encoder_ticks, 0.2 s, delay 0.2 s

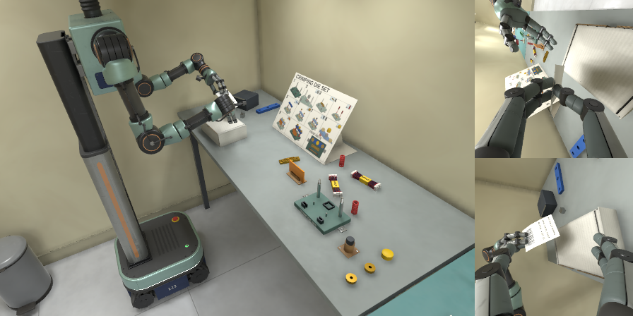R joints 0 7 104 62 -72 108, 510 -88 191, 41 79 -46, -6 -48 -88, 122, tips 0 -70 146, 12 69 147, -12 69 146. L joints 15 5 91 63 -88 -62, 536 68 207, 18 -85 -50, -24 46 -86, 0, tips 0 5 144, 12 -6 146, -12 -8 146. Torso joints 820. Base. Camera 18 -1342 815, 31 77 -56, 90 -42 -9
2046,2132,3235,2757,1230,3273,122,0,-70,146,12,69,147,-12,69,146,2216,2102,3083,2762,1047,1341,0,0,5,144,12,-6,146,-12,-8,146,820,0,0,2048

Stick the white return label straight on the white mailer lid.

2024,2106,3241,2772,1299,3369,121,0,-70,146,12,69,147,-12,68,146,2285,2062,2926,2810,902,1170,0,0,-4,140,12,6,140,-12,2,141,820,0,0,2048
